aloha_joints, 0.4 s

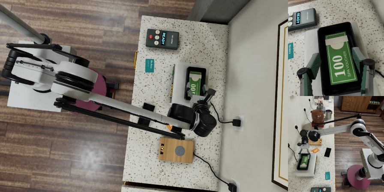R joints 11 54 115 47 96 84, 857 20 181, 3 73 -68, 100 -5 0, 68. Torso joints 349. Base. Camera 592 -135 1039, 1 9 -100, 99 11 1
[0.196, 0.941, 2.014, 0.819, 1.682, 1.471, 0.54, 0.349, 0.000, 0.000, 0.000]

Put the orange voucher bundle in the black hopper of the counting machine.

[0.317, 0.819, 2.148, 0.867, 1.536, 1.608, 0.54, 0.348, 0.000, 0.000, 0.000]
